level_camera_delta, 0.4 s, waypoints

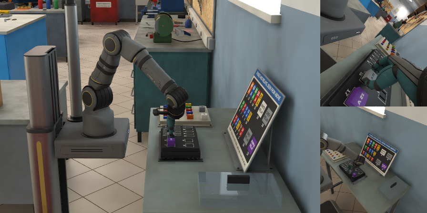R 45 637 1580, -3 100 0, -1 0 100, 22, tips 13 21 104, 20 56 105, 5 56 105. Base. Camera 681, 0 31 95, 100 -1 0

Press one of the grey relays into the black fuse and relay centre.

R499509500500500500485t502521494i499490497m500490497
